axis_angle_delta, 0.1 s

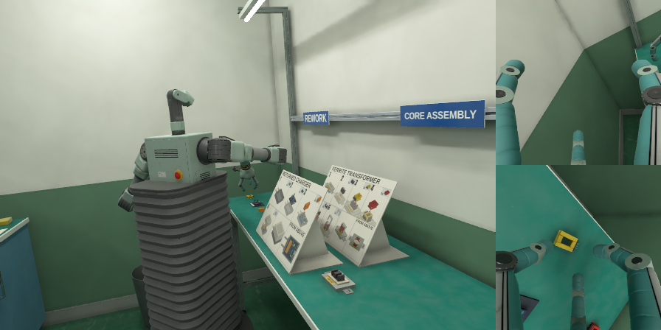R 577 -3 80, 44 18 -88, 80 -52 30, 55, tips 0 -45 147, 26 15 147, -26 15 147. L 448 317 271, 94 -33 -7, -33 -94 -5, 142, tips 0 82 147, 71 -41 147, -71 -41 147. Base. Camera -1048 -1073 520, 82 54 -16, 54 -84 -9

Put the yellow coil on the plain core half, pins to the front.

right position: 0.0 0.0 0.0; gripper: 5.2; thumb: 0.0 0.0 0.0; index: -0.1 -0.1 0.0; middle: 0.1 -0.1 0.0
left position: 0.0 0.0 0.0; rotation: 0.67 -0.74 -0.02 0.1
base: 0.0 0.0 0.0
